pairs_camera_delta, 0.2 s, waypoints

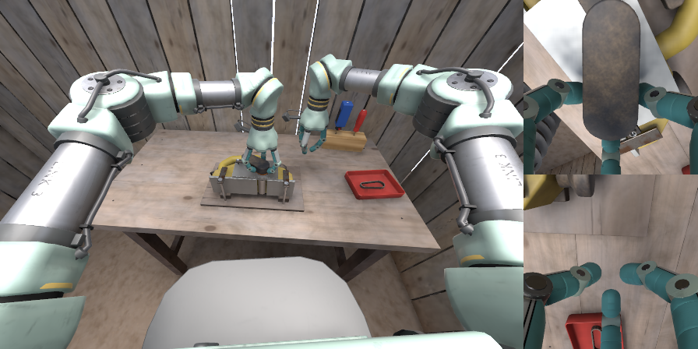R 165 -97 634, -2 72 69, 54 -58 61, 20, tips 0 -18 147, 15 9 147, -15 9 147. L 2 -27 573, 0 70 72, 10 -71 69, 43, tips 0 30 145, 26 -14 145, -25 -14 145. Base. Head -3 46. Camera 547, 0 -69 -72

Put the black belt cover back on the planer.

R: position x=+0 y=+0 z=+0 grip=+1 thumb thumb_x=+0 thumb_y=+0 thumb_z=+0 index index_x=+0 index_y=+0 index_z=+0 middle middle_x=+0 middle_y=+0 middle_z=+0 | L: position x=+0 y=-1 z=-2 rotation rx=-0.6 ry=-0.4 rz=+0.7 grip=-15 thumb thumb_x=+1 thumb_y=-29 thumb_z=-15 index index_x=-33 index_y=+27 index_z=-25 middle middle_x=+26 middle_y=+15 middle_z=-13 | base forward=+0 left=+0 turn_left=+0.0 | head pan=-0.1 tilt=+0.0
